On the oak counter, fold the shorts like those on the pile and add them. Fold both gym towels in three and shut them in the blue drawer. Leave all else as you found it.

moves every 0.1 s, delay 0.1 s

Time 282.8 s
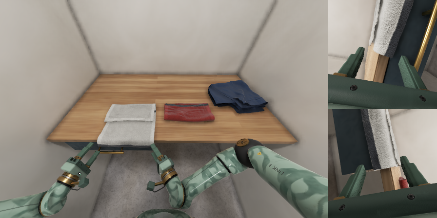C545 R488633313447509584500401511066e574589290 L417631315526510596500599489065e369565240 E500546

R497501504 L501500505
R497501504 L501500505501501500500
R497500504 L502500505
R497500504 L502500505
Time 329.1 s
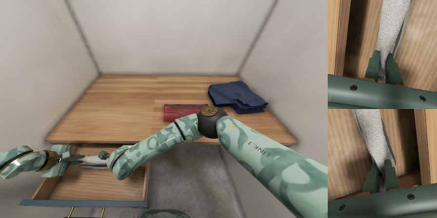C545 R460640300479591536500463593011e537568299 L403639300521591536499537407012e364536240 E500546

R502520481e500525488 L499517481
R502518482499500499500e502525488 L499516481499500500500
R502516482498500499500e501520489 L499514481498500500500
R502514483498500499500 L499512482498499500500
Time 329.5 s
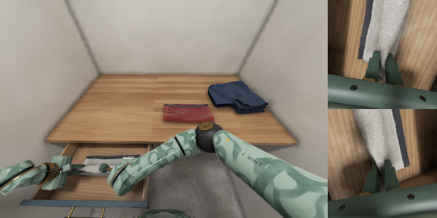C545 R460647293479591536500464593011e537575296 L403645293522591535499537407012e364539238 E500546

R502509488 L499507489
L499502496499500501500
hold
hold
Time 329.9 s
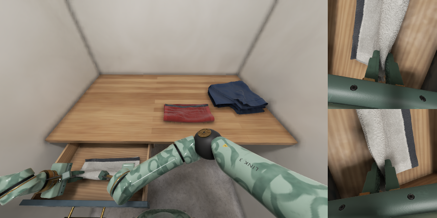C545 R460651288479592534500465594011e537579293 L403649289521592534499535406012e364540237 E500546

L499499500
R501501498499500500500 L500499498499500500500
R500502493496500500500 L500501493496500500500
R500503489493500499500 L501502489493500501500
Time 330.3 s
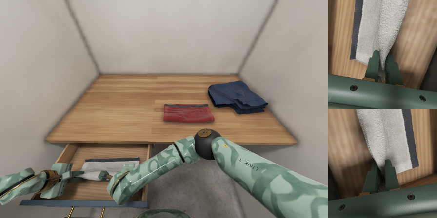C545 R460651287479592532500468595011e537579293 L404650287521593531499532405012e364540237 E500546

R500503487492500499500 L501502487492499501500
R500503486491500500500 L501502485492499500500
R500503486491501500500 L501502485492500500500
R501502488493500500500 L501502487493500500500
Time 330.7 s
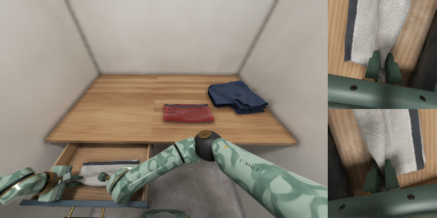C545 R460653281479596521501479598011e538581292 L404651282520596521500521402012e364540237 E500546

R500501493496500500500 L500500493495500500500
R500500497498500500500 L500499498
hold
R501500500499500500500
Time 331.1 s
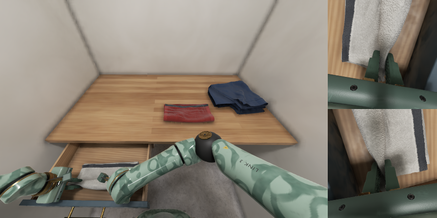C545 R460653280480596517500482598011e538581292 L404651280521596517500517402012e364540238 E500546

hold
hold
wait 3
R501501500
hold
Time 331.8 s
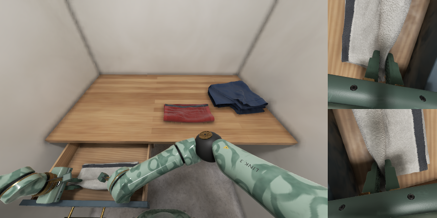C545 R460653280479596517500483599011e538581292 L404651280521596517500518402012e364540238 E500546

hold
hold
R501497498500500500525 L500499498500500500524
R501495497 L500498498
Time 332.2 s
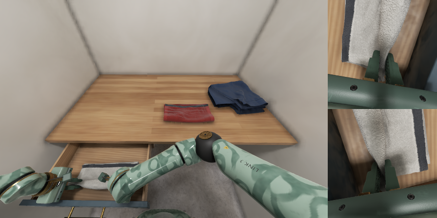C545 R460653280479596517501483599025e538581292 L404651280521596517500518402021e364540238 E500546

hold
hold
hold
hold
R500497494497500500500 L501496494496501500500
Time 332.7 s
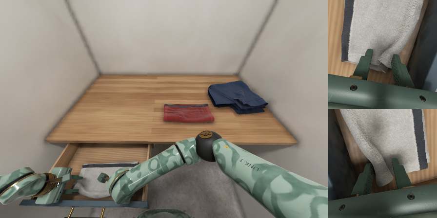C545 R460652279479596517500483599036e538581292 L404651279521596517500517402036e364539238 E500546

R500493489494500500500 L501493489493501499500
R500488489493500500500 L501488489492500499500
R500485492493500500500 L500485491492500500500
R500481495495500500500 L500481495e505472517
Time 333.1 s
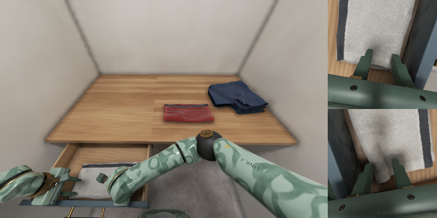C545 R460649275479597509501491600036e539580294 L404647276521597508500509400036e365533242 E500546

R500478499497500500500 L500478499497500500500
R500476501 L501476502
R500475504500500500500 L501475504500500500500
R501476506502500500500 L501476507502500500500
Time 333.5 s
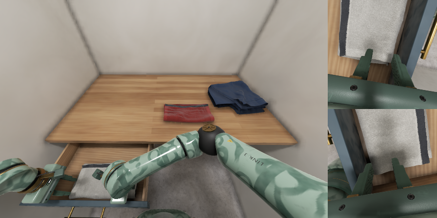C545 R460640275479598505501495600036e539574297 L404638276521598504499505400036e368520248 E500546

R501478510504500500500 L501478510504500500500
R501481513505500500500 L502481513505500500500e507481502
R502482515505500500500 L503483515505501500500e506484502
R503485516504500500500 L503486516504501500500
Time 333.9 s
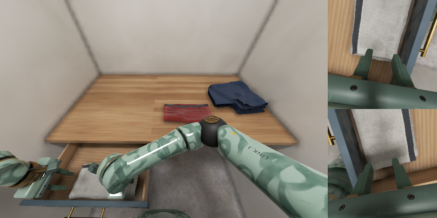C545 R460632279479597510501490599036e539570299 L404630280521597509500510400036e370513248 E500546

R502487516504500500500 L503487516504500499500
R502490515504500500500 L502490515504500499500
R502492513503500500500 L502492514503500500500
R502495508502500500500 L501495508
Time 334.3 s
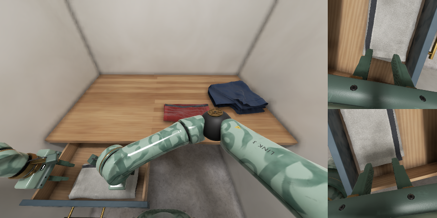C545 R461626287479596516501484599036e541565302 L405624287522596515499516401036e372509248 E500546

R501498503 L501498503501500500500
hold
hold
R500500500
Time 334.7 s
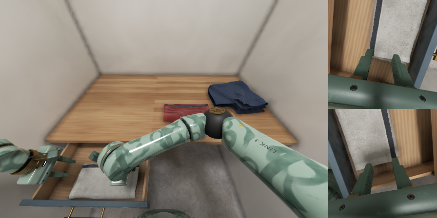C545 R462625288479596517501482598036e541564302 L406623289521596516499517401036e372509248 E500546

hold
R503497504500500500518
R509492513
R515489520501500500500
R518489522
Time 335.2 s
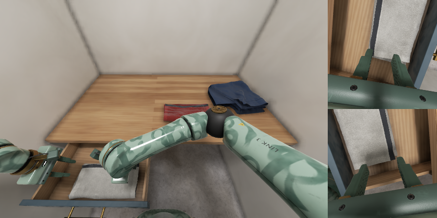C545 R463624291479596517501482598054e544563303 L406623289522596516499517401036e372509248 E500546

R519488523
R520487524501500499500
R522487526
R524487527501500500500
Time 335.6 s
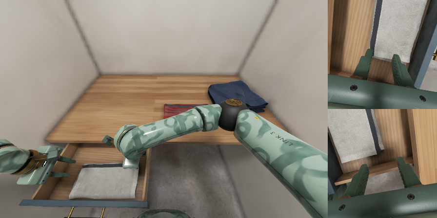C545 R472618302480596519500481598054e556558307 L406623289522596516499517401036e372509248 E500546

R527488528
R530488530501500500500
R533491530
R535493530501500500500
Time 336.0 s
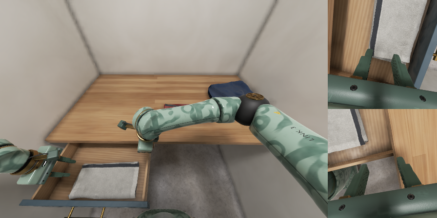C545 R482614312479596519500480598054e566555308 L406623289522596516499517401036e372509248 E500546

R538495530
R541497529
R545497529
R548497528
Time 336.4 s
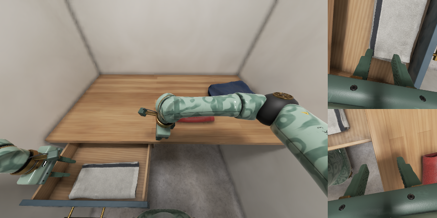C545 R500612326479596520500480598054e586554305 L406623289522596516499517401036e372509248 E500546

R550497527
R550498525
R549498524
R548498523
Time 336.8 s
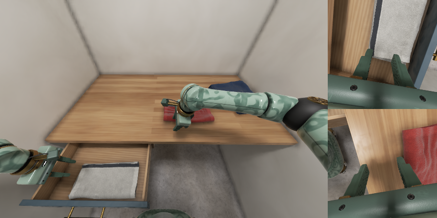C545 R519611336479596520500480598054e598553300 L406623289522596516499517401036e372509248 E500546

R546498521
R544499519499500500500
R541500518
R537502517
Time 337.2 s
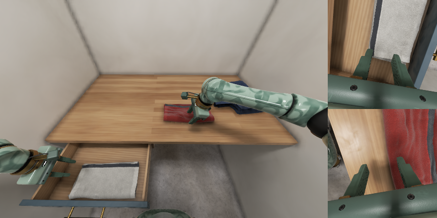C545 R541610346479596519500481598054e611553292 L406623289521596516499517401036e372509248 E500546

R534505516
R532507514
R530510512499501499500
R528511511
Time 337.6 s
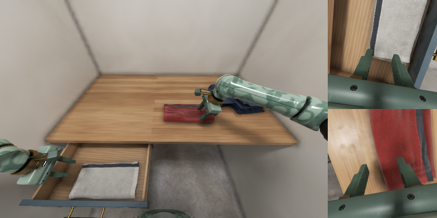C545 R553612352479596518500481598054e614553289 L406623289521596516499517401036e372509248 E500546

R526511510500500500500
R525511509
R519509506500500500500 L500499499
R509504503
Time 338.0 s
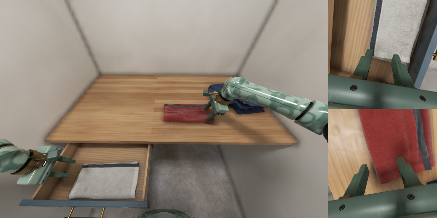C545 R566618357479596517500482598054e616556287 L406623289521596516499517401036e372509248 E500546

hold
R500499500
hold
hold
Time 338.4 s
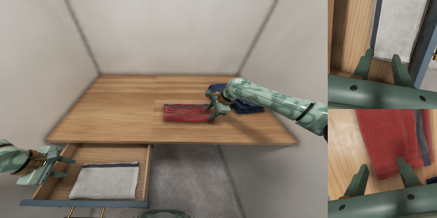C545 R567618357479596517500482598054e616556287 L405623288521596516499517401036e372509248 E500546

L502500501501499499500
L504499503502499497500
L507498505503499495500
L510496508504498493500
L513495512506497491500
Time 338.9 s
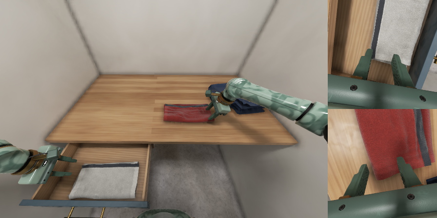C545 R567618357479596517500482598054e616556286 L407623290525595519501519402036e371510247 E500546

L514494516508496490500
L515492520510495489500
L516490523511494487500e493516489
L516488527513493487500e493518489
